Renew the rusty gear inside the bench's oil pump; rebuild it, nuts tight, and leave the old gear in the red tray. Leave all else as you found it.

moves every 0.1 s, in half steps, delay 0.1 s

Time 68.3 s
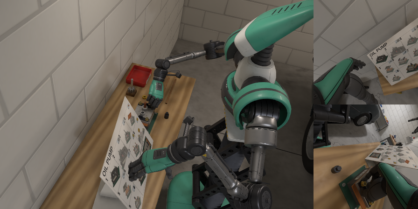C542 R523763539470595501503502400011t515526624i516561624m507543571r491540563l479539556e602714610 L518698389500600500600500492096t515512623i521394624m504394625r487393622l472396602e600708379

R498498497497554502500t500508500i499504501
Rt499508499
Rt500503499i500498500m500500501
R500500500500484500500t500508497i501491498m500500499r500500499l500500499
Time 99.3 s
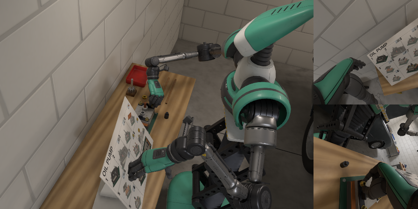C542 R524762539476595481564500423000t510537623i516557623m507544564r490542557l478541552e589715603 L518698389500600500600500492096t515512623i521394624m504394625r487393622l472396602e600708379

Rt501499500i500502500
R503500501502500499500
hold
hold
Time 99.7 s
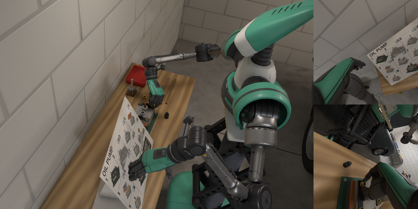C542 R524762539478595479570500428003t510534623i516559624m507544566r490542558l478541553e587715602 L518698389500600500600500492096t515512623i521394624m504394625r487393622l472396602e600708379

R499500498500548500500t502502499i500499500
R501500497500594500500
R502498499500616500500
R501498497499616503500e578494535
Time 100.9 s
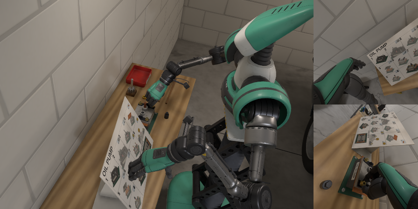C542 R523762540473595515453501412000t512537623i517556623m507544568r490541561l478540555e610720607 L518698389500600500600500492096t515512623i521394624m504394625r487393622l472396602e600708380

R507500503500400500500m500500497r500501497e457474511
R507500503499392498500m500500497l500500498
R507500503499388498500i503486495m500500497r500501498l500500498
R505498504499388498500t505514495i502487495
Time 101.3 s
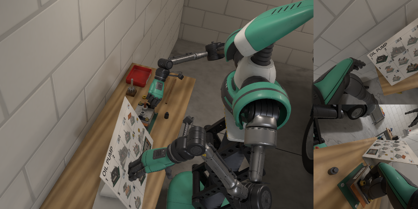C542 R523762539469595498510502401000t512538623i516557624m507544565r490541558l479541553e602716608 L518698389500600500600500492096t515512623i521394624m504394625r487393622l472396602e600708379

R505498504499418498500t503506498i501494498m500501500l500501500
R505500504499460498500t500499500i499500500m500500502r500499501l500500501
Ri500501500
Rt500499500i500502500
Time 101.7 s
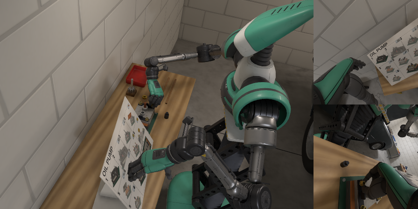C542 R523762539476595481561500421000t512536623i516557624m507544564r490542557l478541552e590716602 L517698389500600500600500492096t515512623i521394624m504394625r487393622l472396602e600708379

R504500502502528499500
R502500499502570499500
R503500498500598500500
R502498496498604501500t502502499
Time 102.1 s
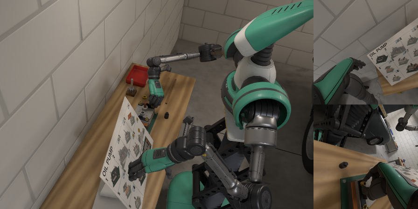C542 R524762539473596488544501410003t510534623i516560624m507544565r490541558l478541553e595716605 L518698389500600500600500492096t515512623i521394624m504394625r487393622l472396602e600708379

R501498494499604503500
R498498494499604503500t505499501i499504501m500499506r500499505l501499505e548512504
R497498495498576501500t504505499i500496499m500499508r500499507l501498506
R498496497498536501500t504513497i501488496m500500504r500500503l500499503
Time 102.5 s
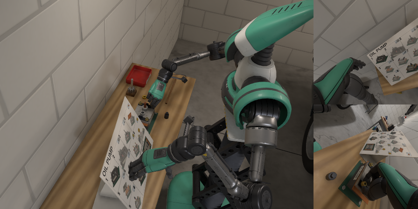C542 R524762540471595510474502404004t512534623i516561624m507544567r490541559l479541553e607716610 L518698389500600500600500492096t515512623i521394624m504394625r487393622l472396602e600708379

R499498498t504519494i503483494m500500498r500501498l500500498
Rt503519494i502486495r500500497
R503498498498470501500m500500497r500500497
R504498499500428500500i502487495m500500497r499500497l501501498
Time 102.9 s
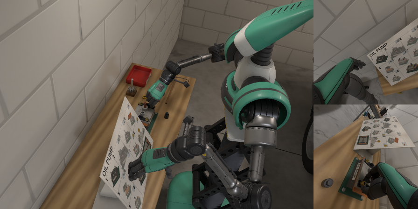C542 R523762540473595513459501409000t513536623i516557624m507543569r490541561l479540555e609717609 L518698389500600500600500492096t515512623i521394624m504394625r487393622l472396602e600708379

R505498504500398500500t505518494i502486495m500500497l501501498
R505498504500386500500t506517494m500500497r500501497l500501498
R505498504499384498500
R503498505499384498500i503485494m500501498l500501498
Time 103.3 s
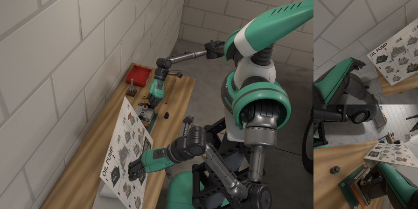C542 R523762540470595496518501402000t512537623i516558624m507543566r490541558l479541553e600714609 L518698389500600500600500492096t515512623i521394624m504394625r487393622l472396602e600708379

R503496505499408498500
R504494502500446500500m500501498r499501499l500501499
R505492504502478499500
R505490504
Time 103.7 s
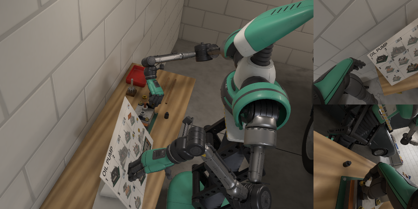C542 R523762539479595478572500431000t512537623i517557624m507544564r490542556l478542551e587714601 L517698389500600500600500492096t515512623i521394624m504394625r487393622l472396602e600708379

R504488507t508516494r500501500
R504486507
R503490508t505509497i501490496
Rt505511496i501490496
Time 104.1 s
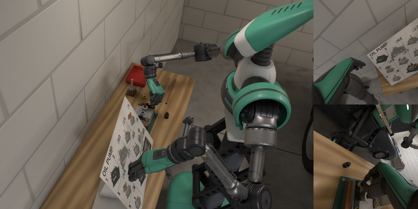C542 R524759539480595477575500433000t512544621i518552622m507545563r490543556l478542551e586714601 L518698389500600500600500492096t515512623i521394624m504394625r487393622l472396602e600708379

Rt503495502i498507502m499499512r500497510l501497509
R501498502t504502500i500500501m499499510r500498508l501497507
Rt503496502i499506502m499500509r500498508l501498507
Rt502505499i501496499m500501501r500500501l500500501
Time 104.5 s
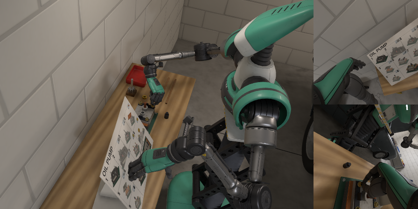C542 R524759540480595478574500433000t514541622i516555624m506543571r490540563l479539557e586714601 L518698389500600500600500492096t515512623i521394624m504394625r487393622l472396602e600708379

Rt500494502i499504502
Rt500490501i499506501m500500501r500500501l500500501
R500498500t500486501i498510501
Ri499507500
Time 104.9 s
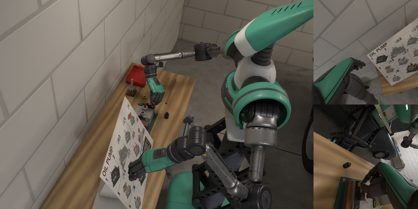C542 R524759540480595478574500433000t515537624i516558625m506544573r490540565l479539559e586714601 L518698389500600500600500492096t515512623i521394624m504394625r487393622l472396602e600708379

R500496500t500495500
hold
hold
hold
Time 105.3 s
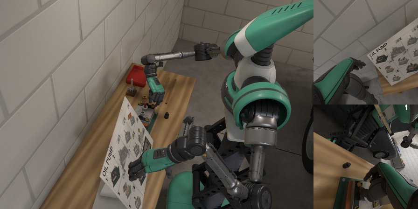C542 R524758540480595478574500433011t515528624i515565625m506544574r490540566l479539560e586713601 L518698389500600500600500492096t515512623i521394624m504394625r487393622l472396602e600708379

hold
R502508499500534500500
R502516496500570500500t501505499i501495499r500500499l500500499
R505518497500588500500t500502500i500499500r500501500l501500500
R502512496498590501500t500505499i500496499r500500499
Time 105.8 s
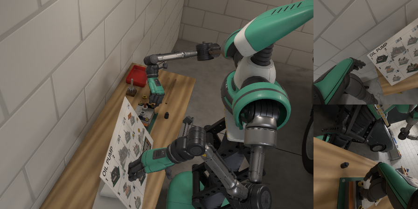C542 R524760539476596483557500418010t515529624i515564625m506544574r490540566l479539560e591714604 L518698389500600500600500492096t515512623i521394624m504394625r487393622l472396602e600708379

R499508496498592501500t501510498i501490497m500500497r500500498l500501498
R498504494498586501500t500500501i500499500m500500501r500500501l499500500
R499500496498556501500t501506499i501495499m500500499r500500499l500500499
R501500497t500499500i499503501m500500502r500500501l500500501
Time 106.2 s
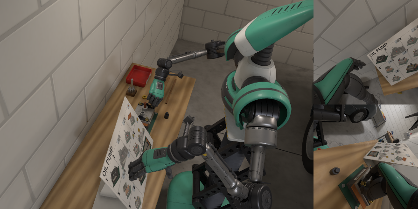C542 R524762539470595501499501400003t515533623i516559624m506544572r490540565l479539558e603713610 L518698389500600500600500492096t515512623i521394624m504394625r487393622l472396602e600708379

Rt501508498i501495499m500500499r500500499l501500499
R500500500500500500500t502515495i502489496m500500497r500500497l501500497
R502500499500502500500t502518494i503485494
R501500497500508500500t502518494i502485494m500500497r500500497e508510495
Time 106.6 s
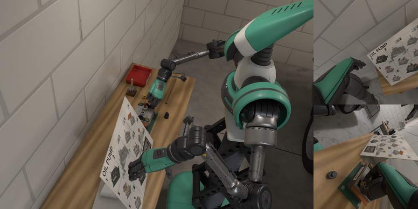C542 R524762539470595504489500401002t515533624i516558624m506544572r490540564l479539558e605713611 L518698389500600500600500492096t515512623i521394624m504394625r487393622l472396602e600708379

R499502496500544500500m500500497r500500497l500500498e527532483
R498502494502580499500m500500497l500500498
R498500497500572500500i502487495m500500497r500500497l500501498
Rm500500497r500501497l500501498
